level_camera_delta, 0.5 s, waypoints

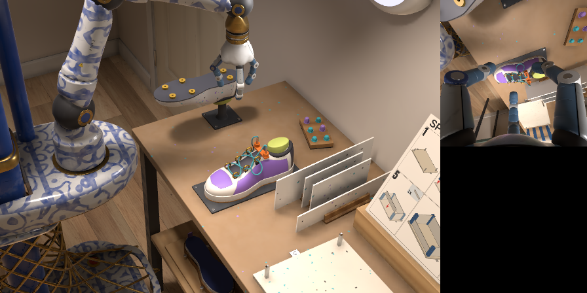R 62 1052 1501, 1 100 1, 93 -1 -37, 70, tips 0 -43 146, 37 22 146, -37 22 146. Base. Camera 1313, 1 65 76, 100 -2 0

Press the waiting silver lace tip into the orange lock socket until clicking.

done
